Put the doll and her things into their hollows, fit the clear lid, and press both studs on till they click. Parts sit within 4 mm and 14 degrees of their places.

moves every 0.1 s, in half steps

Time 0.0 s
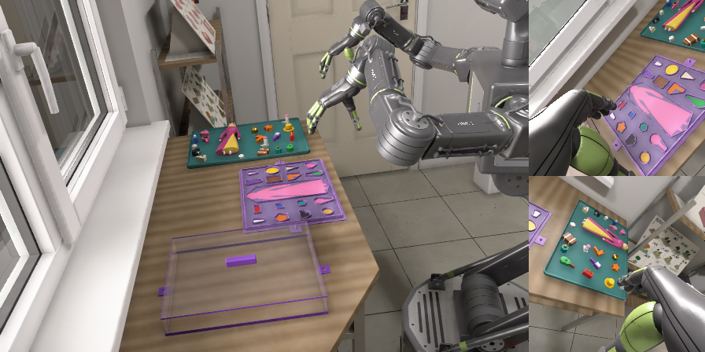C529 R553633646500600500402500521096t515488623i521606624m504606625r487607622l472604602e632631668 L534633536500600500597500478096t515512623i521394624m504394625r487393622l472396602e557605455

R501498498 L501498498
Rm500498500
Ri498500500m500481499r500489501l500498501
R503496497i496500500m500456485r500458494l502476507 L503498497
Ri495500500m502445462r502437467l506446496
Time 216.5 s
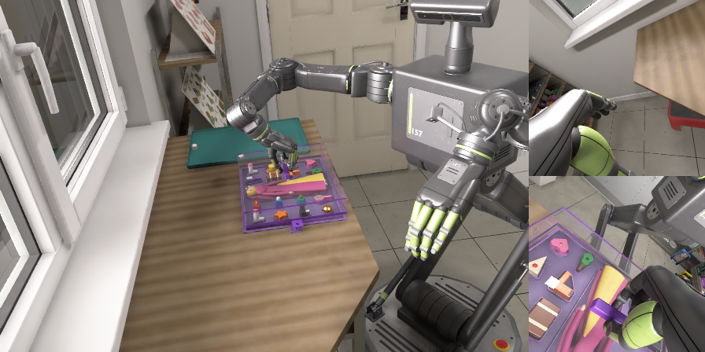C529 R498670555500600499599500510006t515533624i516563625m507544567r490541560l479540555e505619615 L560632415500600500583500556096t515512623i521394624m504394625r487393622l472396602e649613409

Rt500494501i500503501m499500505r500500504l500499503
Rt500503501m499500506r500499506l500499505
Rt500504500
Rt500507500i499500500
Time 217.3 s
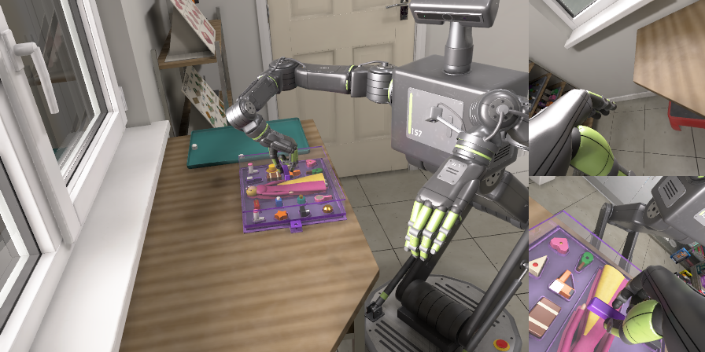C529 R498670555500600499600500510003t515536625i515565625m506543574r490540566l479539560e505619615 L560633415500600500583500556096t515512623i521394624m504394625r487393622l472396602e649613409

Rt502518493i503483495m500500497r500500497l501500497
Rr500500497
Rt501511496i501492497m500500497r500500497l501500497
Rt501512495i501491496m500500497r500500497
R501498503t501513495i501490496m500500497r500500497l500500498
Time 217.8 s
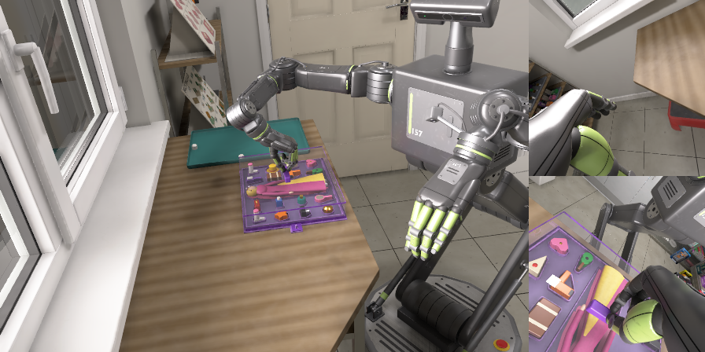C529 R498670555500600499600500510000t516542623i517557624m506544570r490540562l479539556e505619616 L560632415500600500583500556096t515512623i521394624m504394625r487393622l472396602e649613409

R502496501t501514494i501489496m500500497r500500497l500501498
Rt502515493i502488495m500500497
Rt502516493i502487495m500500497r500501498l500501498
R502496501500502500500t502517493i502485494m500500497
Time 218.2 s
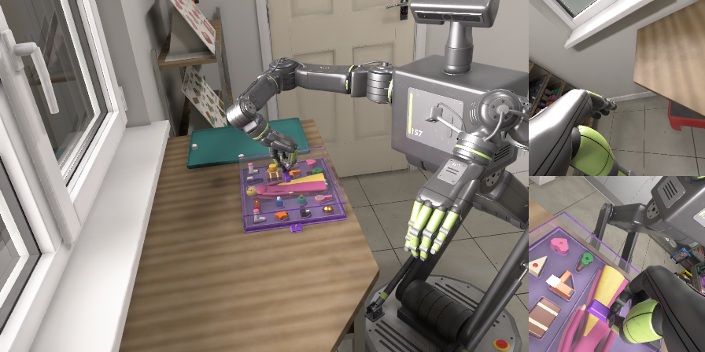C529 R498670555500600499600500510000t515542623i516558624m506544566r491540559l479540553e505619616 L560633415500600500583500556096t515512623i521394624m504394625r487393622l472396602e649613409

hold
R502496501500502500500i503485494m500501498r499501498l500501499
R502496501500502500500
hold
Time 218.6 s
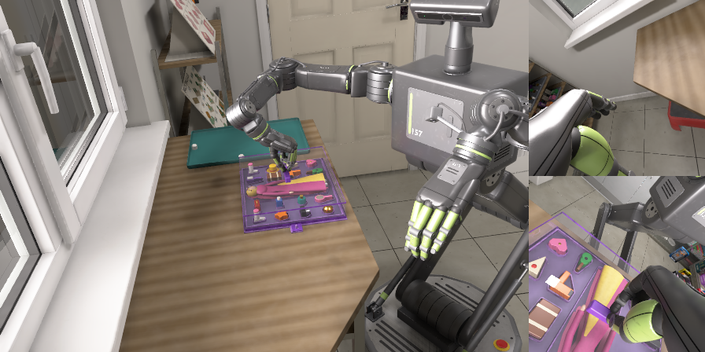C529 R498670555500600499600500508000t516543623i517558624m506545563r490541557l478541552e505619616 L560632415500600500583500556096t515512623i521394624m504394625r487393622l472396602e649613409

hold
Rt502517492r500501499l500501499
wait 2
R501484503500502500500t501513494i501487495r500501500l500499501
R499472508500506500500t500501498i500497498m500499504r500498502l501498502
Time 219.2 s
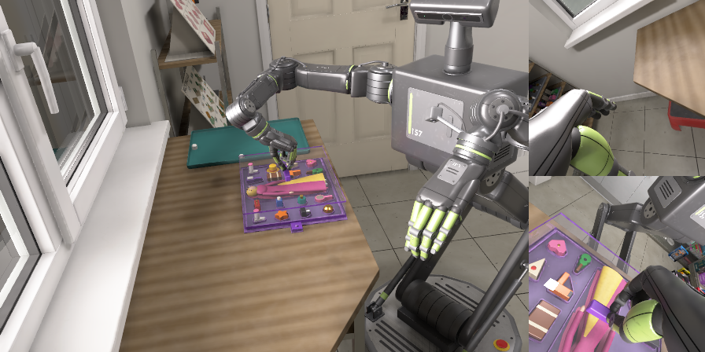C529 R498668555500600499600500507000t515543623i517558624m506545563r490543556l478542551e505618616 L560633415500600500583500556096t515512623i521394624m504394625r487393622l472396602e649613409

R494466517498518499500t499486501i498508501m500497506r500498505l501499504
R487470525496532501500t500481502i499513502m500499506r500498509l501498505
R480484535496548501500m500500504
R475494542496556501500t500491501m500500502l500500502
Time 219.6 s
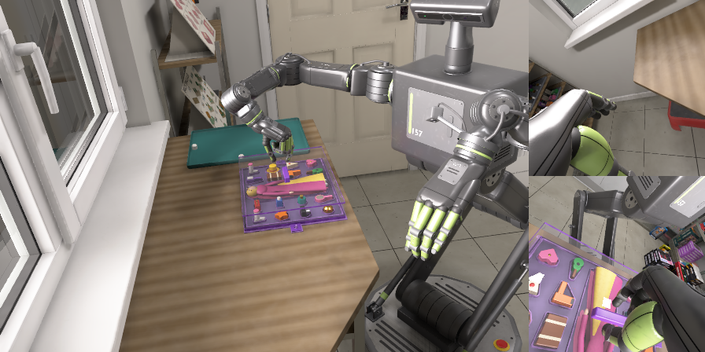C529 R495663561500600496598500479016t515526624i516569626m506543570r490540565l479539557e510618624 L560632415500600500583500556096t515512623i521394624m504394625r487393622l472396602e649613409

R474500546496560501500m500500502l500500502
R475500549495562503500m500500502r500500501
R476498547494562504500m500500502l500499502
R475498544494560504500m500500502
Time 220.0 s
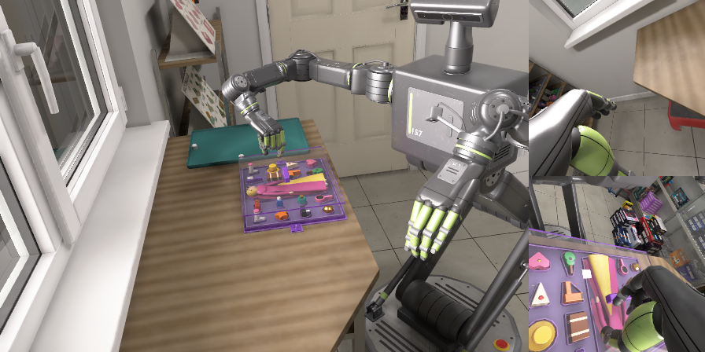C529 R489663571496600493578499437018t515524624i516570626m506543572r490540566l478539559e521620636 L560632416500600500583500556096t515512623i521394624m504394625r487393622l472396602e649613409

R475498544497560503500
R475498542496560505500m500501502
R477498543498562506500e559514539
R477498543498560506500e558516534
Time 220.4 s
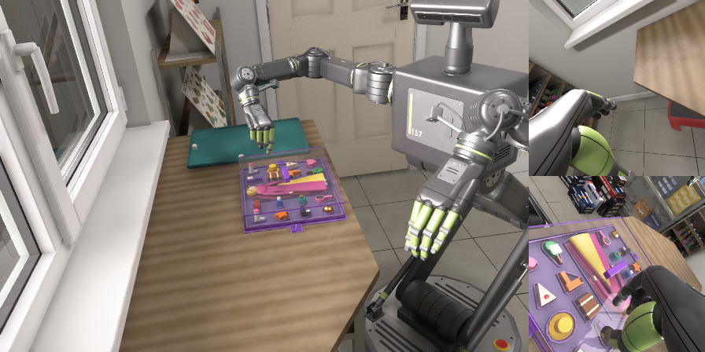C529 R483663581490599494542499409018t515524624i516570626m506544574r490540566l478539559e533622645 L560633416500600500583500556096t515512623i521394624m504394625r487393622l472396602e648613409

R475498544498560506500e556516529
R475498542498560506500e554512527
R475498542500560506500
R474498540500560506500
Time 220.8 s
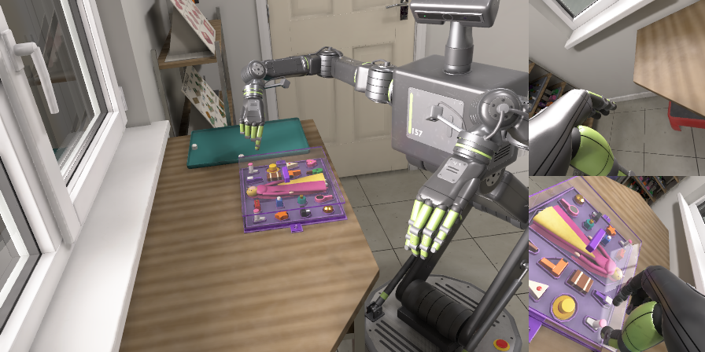C529 R477663591484599499497499400018t515524624i516570626m506544574r490540566l478539559e544625651 L560632416500600500583500556096t515512623i521394624m504394625r487393622l472396602e649613409

R473498542500562506500
R476498540502560507500
R476498540503560505500
R473498542503560505500e523500506
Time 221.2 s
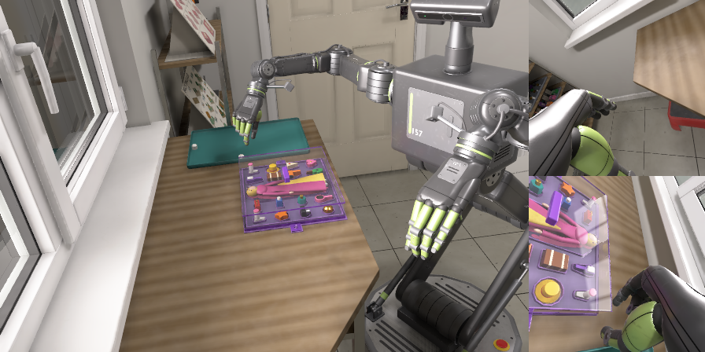C529 R471663600482598507453498412018t515524624i516570626m506544574r490540566l478539559e553625654 L560632416500600500583500556096t515512623i521394624m504394625r487393622l472396602e649613409

R471498541503560505500e519498506
R472500539505562504500e511492504
R474500540505562504500e502492501
R472498539505560504500e494492498
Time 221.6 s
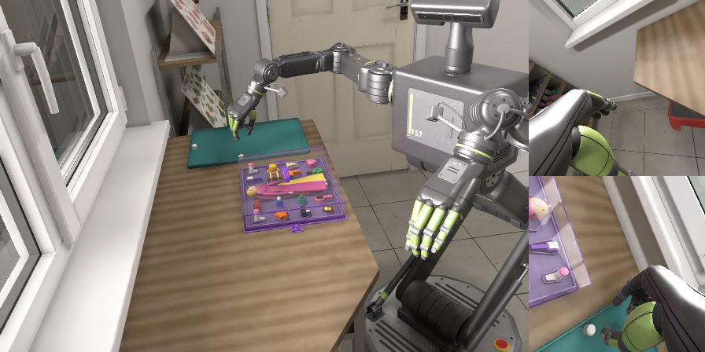C529 R465663610485597518419498442018t515524624i516570626m506544574r490540566l478539559e555623655 L560632416500600500583500556096t515512623i521394624m504394625r487393622l472396602e648613409

R475510536505556504500e489492496
R477522530504548501500e483496494
R485540518502530501500
R494552506502512501500
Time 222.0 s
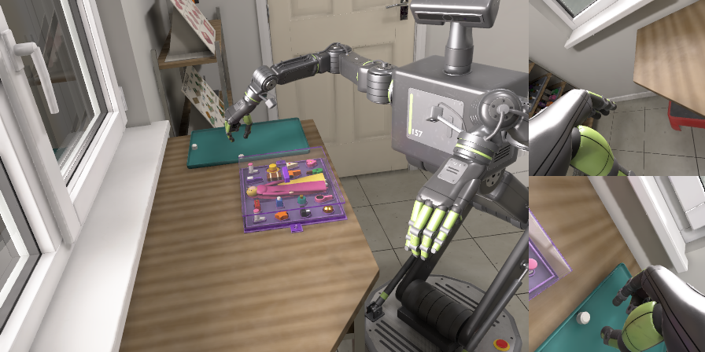C529 R461670616491597523406499467018t515524624i516570626m506544574r490540566l478539559e553623654 L560632416500600500583500556096t515512623i521394624m504394625r487393622l472396602e648613409

R500542500
R502526501
hold
hold
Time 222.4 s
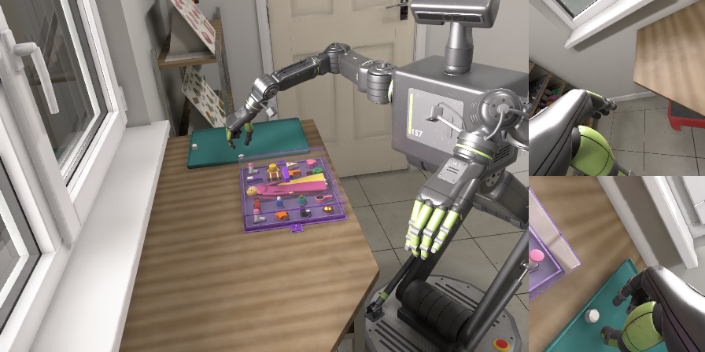C529 R461675616491597523405499467018t515524624i516570626m506544574r490540566l478539559e552622654 L560632416500600500583500556096t515512623i521394624m504394625r487393622l472396602e648613409

R501498498
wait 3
R499498497
hold
R499498497
hold
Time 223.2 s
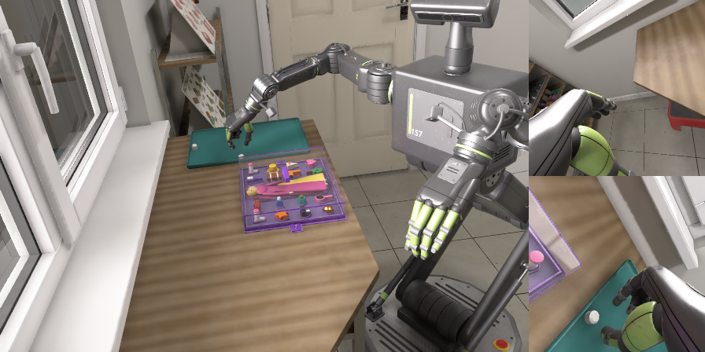C529 R461675615491597523406499467018t515524624i516570626m506544574r490540566l478539559e552622654 L560632416500600500583500556096t515512623i521394624m504394625r487393622l472396602e648613409

R501498498
hold
R501508498
R502524501
R502538501500502500500
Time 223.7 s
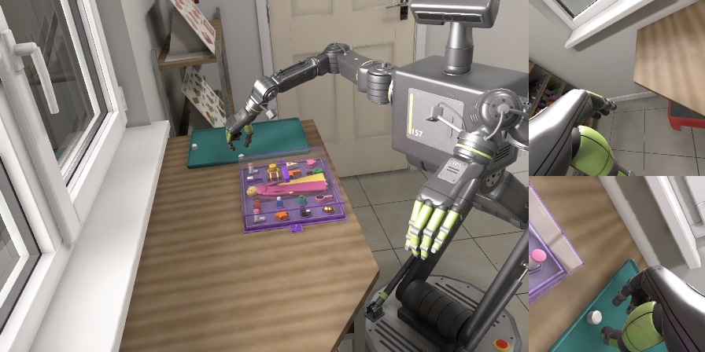C529 R461678615491597523405499467018t515524624i516570626m506544574r490540566l478539559e552622654 L560632416500600500583500556096t515512623i521394624m504394625r487393622l472396602e648613409

R500542500
R501534498t500503499i500496499
R501522498t500507498i500492498m500500498r500500498l501501499
R501510498t500502500i500497500m500500499r500501500l501500500
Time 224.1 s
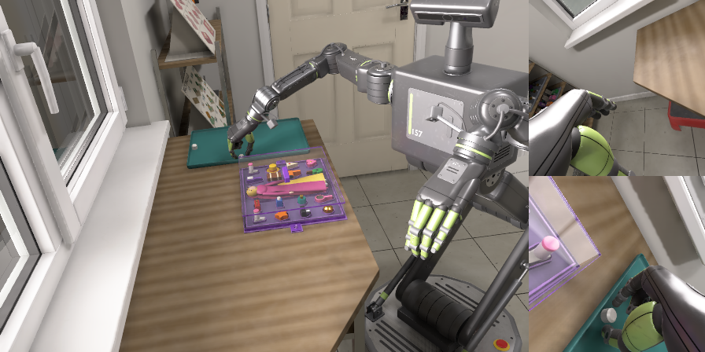C529 R461686615491597523405499468014t515527624i516567625m506544574r490540566l478539559e550622653 L560632416500600500583500556096t515512623i521394624m504394625r487393622l472396602e648613409

R501504498t500504499i500496499m500500499r500500499l501500500
Rt501507499i501493499m500500497r500500497l500500498
Rt500499500i500499500m500500501r500500501l500500501
Rt500502500i500498500m499500500r500500499l500501500
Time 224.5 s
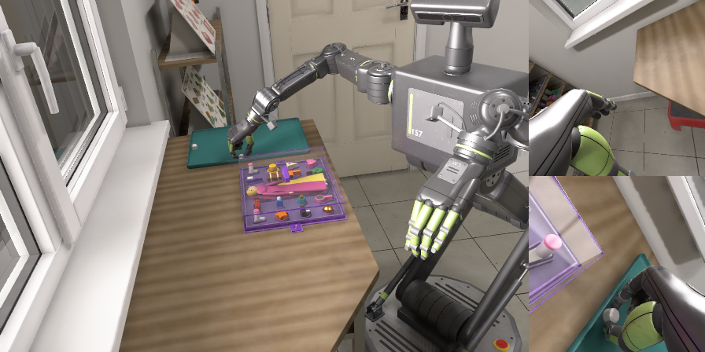C529 R461686615491597523405499468008t516530623i516563625m506544572r490540564l479539558e550622653 L560632416500600500583500556096t515512623i521394624m504394625r487393622l472396602e648613409

Rt500506499i500494498m500500498r500501498l500501498
Rt501509498i501491497r500500497l501500497
Rm500500497r500500497l501500498
Ri501492498m500500497r500500497l500501498
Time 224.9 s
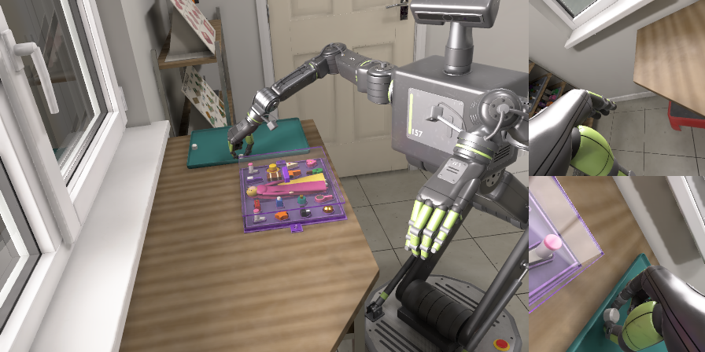C529 R461686615491597523405499468006t516531623i516561624m506544569r490540562l479540556e550622653 L560632416500600500583500556096t515512623i521394624m504394625r487393622l472396602e648613409

Rm500500497l500500498
Rm500500497r500500497l500500498
R500490500t500508498m500500497l500501498
R502478501m500500497r500501497l500501498
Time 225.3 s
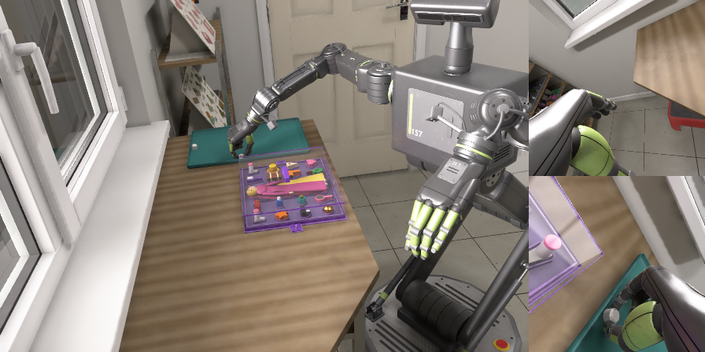C529 R461686615491597523405499468006t516531623i516561624m506544566r490540559l479540553e550622653 L560632416500600500583500556096t515512623i521394624m504394625r487393622l472396602e648613409

R503458499e513504504
R503432499t500509498i501492498m500501498l500501498e511508504
R506416487r499501499
R513408468
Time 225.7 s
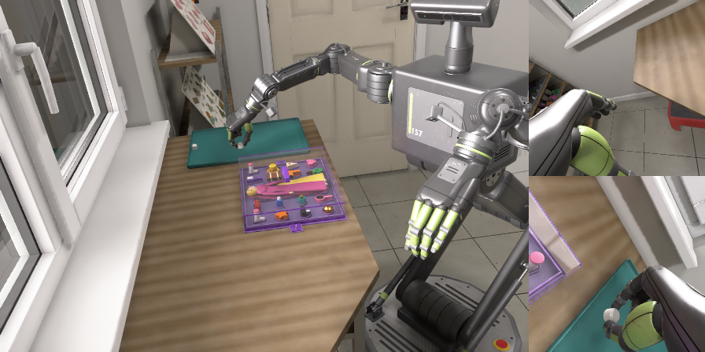C529 R462673615491597523405499468006t515532623i515561625m506545563r490541557l478542551e552622654 L560632416500600500583500556096t515512623i521394624m504394625r487393622l472396602e649613409

R523426438t501509498i502490498r500501499
R536462407
R542490388
R543500384
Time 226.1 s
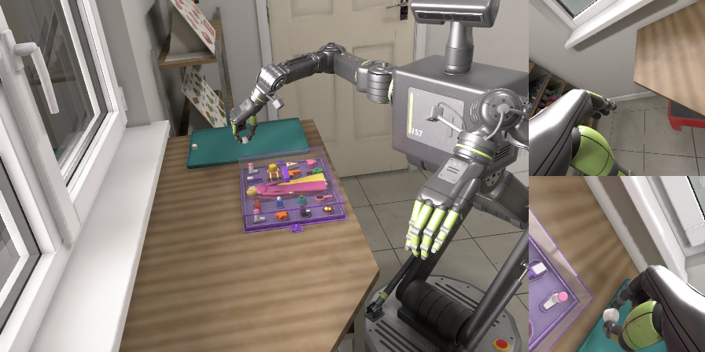C529 R469663597491597523405499468006t515532624i516561625m506545563r490542556l478542551e545621652 L560632416500600500583500556096t515512623i521394624m504394625r487393622l472396602e649613409

R543500384
R546500383
R546498383
R543498386
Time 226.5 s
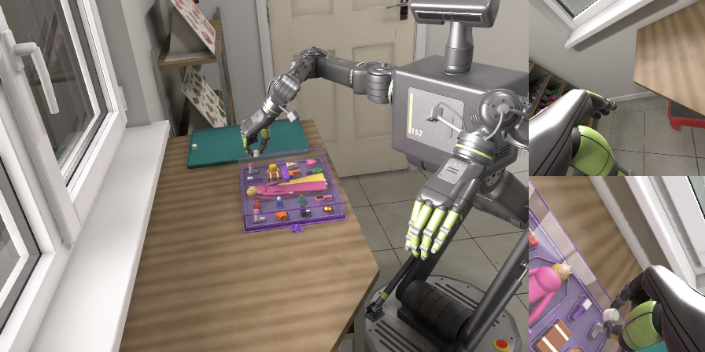C529 R478663571491597524405499468006t515532624i516561625m506545563r490542556l478542551e528621642 L560632416500600500583500556096t515512623i521394624m504394625r487393622l472396602e649613409

R545500384e404496411 Le500502500
R545500384e408488397
R546496383500498500500e413490382
R545498384e425496371
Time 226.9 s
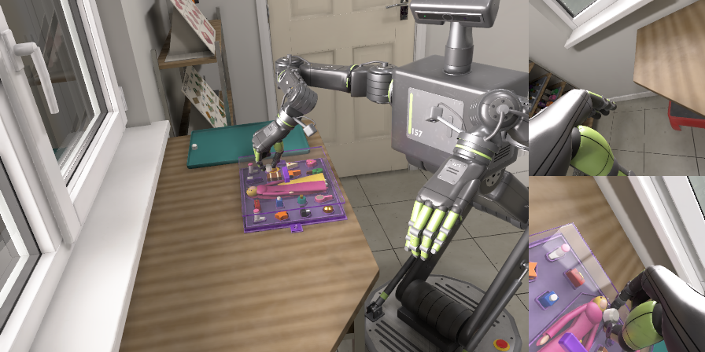C529 R488663546491597524405499468006t515532624i516561625m506545563r490542556l478542551e507619620 L560633415500600500583500556096t515512623i521394624m504394625r487393622l472396602e648613409

R545498384e438494365
R545498384e454486356
R547500385e472458358
R547506387498498499500e492434362
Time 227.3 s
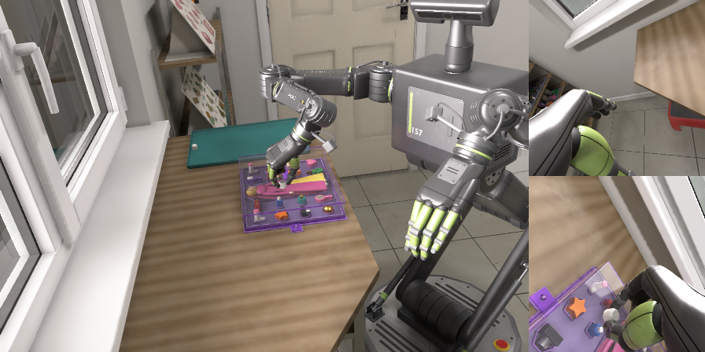C529 R498664518492597524405500467006t515532624i516561625m506545563r490542556l478542551e496611582 L560633415500600500583499556096t515512623i521394624m504394625r487393622l472396602e648614409

R539526410e504444387
R523554444e505484423
R510572478
R503566497
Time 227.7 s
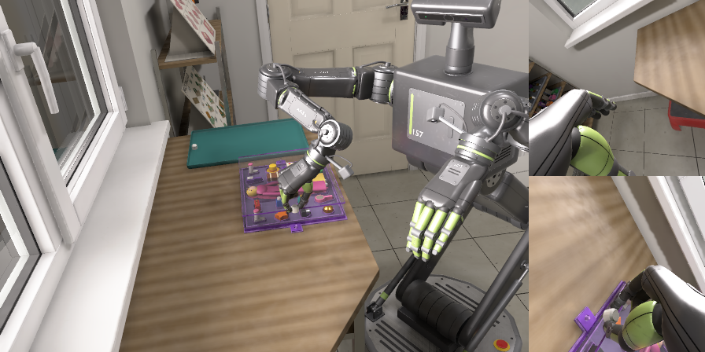C529 R503674506492597524406500467006t515532624i516561625m506545563r490542556l478542551e496611571 L560633415500600500583500556096t515512623i521394624m504394625r487393622l472396602e648613409

R501548503
R501528503
R501512503
hold
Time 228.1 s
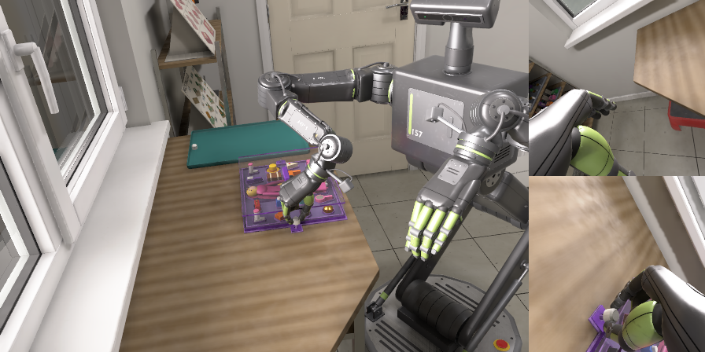C529 R503682506492597524406500467006t515532624i516561625m506545563r490542556l478542551e496615570 L560633415500600500583500556096t515512623i521394624m504394625r487393622l472396602e648613409

hold
hold
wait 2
R501498504t502509497r499501500
hold
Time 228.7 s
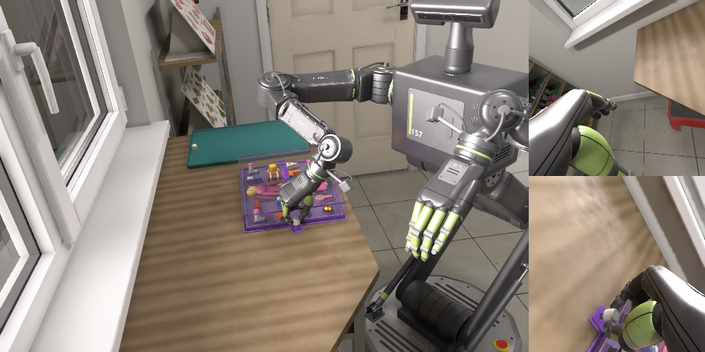C529 R503682507492597523406500467006t515532624i516561625m506545563r490542556l478542551e496615570 L560633415500600500583500556096t515512623i521394624m504394625r487393622l472396602e648613409

R501498504
hold
hold
R499500502
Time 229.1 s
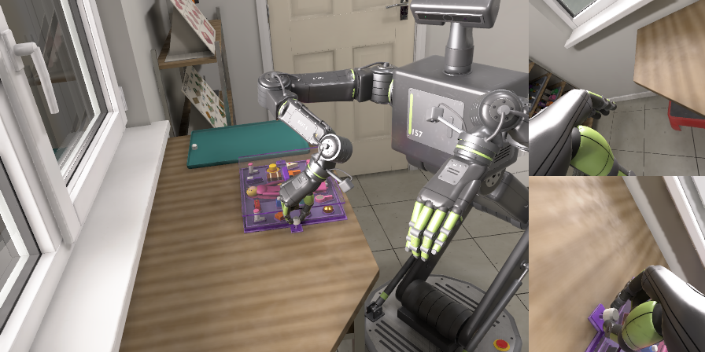C529 R503682507492597523406500467006t516532623i516561625m506545563r490543556l478542551e496615570 L560633415500600500583500556096t515512623i521394624m504394625r487393622l472396602e648613409

R499504504
R501508504
R501510503
R501510503
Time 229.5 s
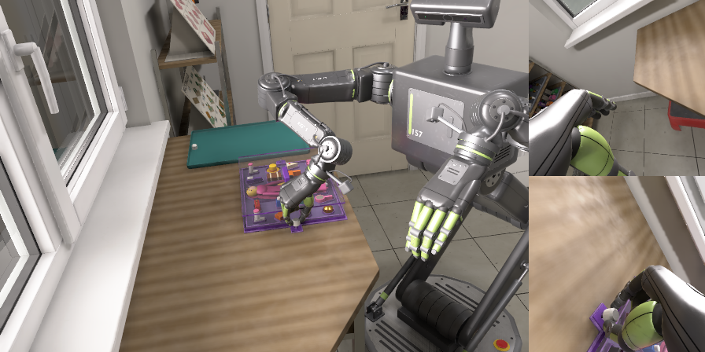C529 R503683507492597523406500467006t516532623i516561625m506545563r490543556l478542551e496616570 L560633415500600500583500556096t515512623i521394624m504394625r487393622l472396602e648613409

R501510503
R501508503
R499506502
hold
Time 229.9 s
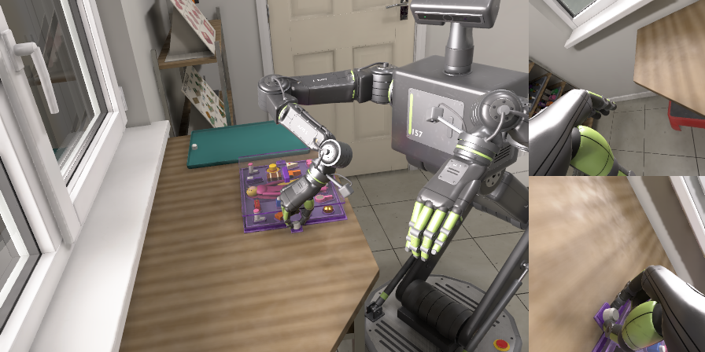C529 R503685507492597523406500467006t516532623i516561625m506545563r490543556l478542551e496618570 L560633415500600500583500556096t515512623i521394624m504394625r487393622l472396602e648613409

R501500503
hold
hold
Rt500504499i500495498
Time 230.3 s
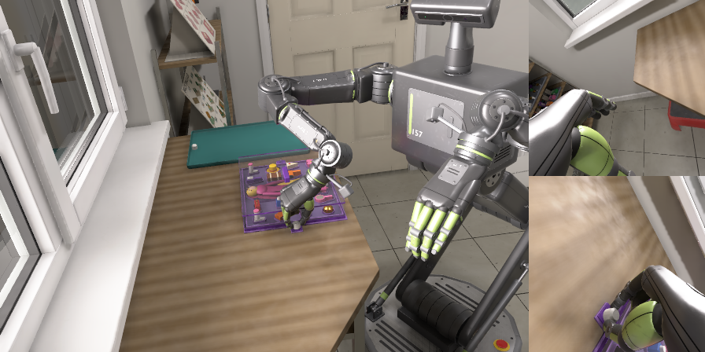C529 R503686507492597523406500467006t516532623i516561625m506545563r490543556l478542551e496618570 L560633415500600500583500556096t515512623i521394624m504394625r487393622l472396602e648613409

Rt500499500i500499500
Rt500498500i500502500
Rt500496500i500504500
Ri500504500
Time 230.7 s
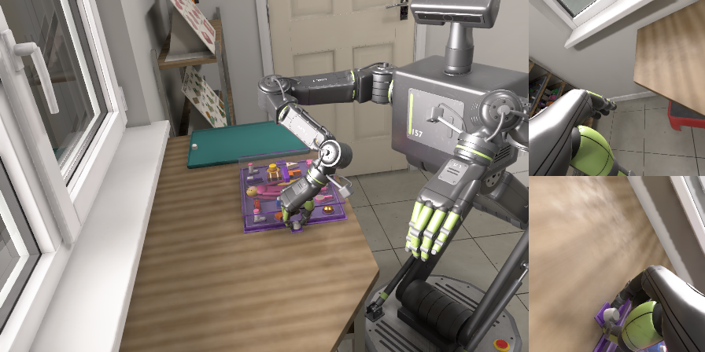C529 R503686507492597523406500467010t516530623i516563625m506545563r490543556l478542551e496618570 L560633415500600500583500556096t515512623i521394624m504394625r487393622l472396602e648613409

hold
Rt500501500
Rt500501500
R499494502
R499488502
